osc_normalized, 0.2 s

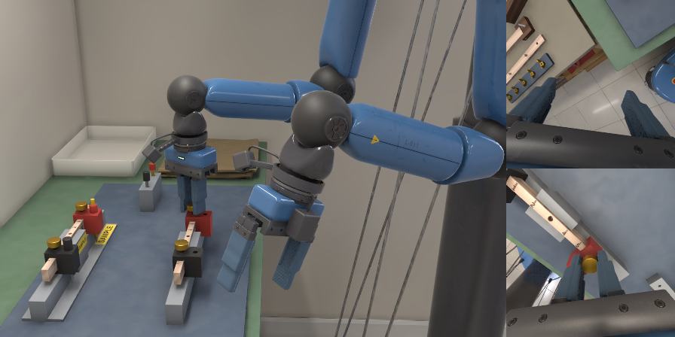R 448 -127 117, -1 0 -100, 66 -75 -1, 22. L 411 275 189, 37 7 -93, -82 -45 -36, 94. Base. Camera 562 908 597, -21 -91 -36, -98 22 0

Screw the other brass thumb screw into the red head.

[0.000, 0.000, -0.007, 0.007, -0.001, -0.348, 0.21, 0.000, 0.000, 0.000, 0.000, 0.000, 0.000, -1.00, 0.000, 0.000, 0.000]
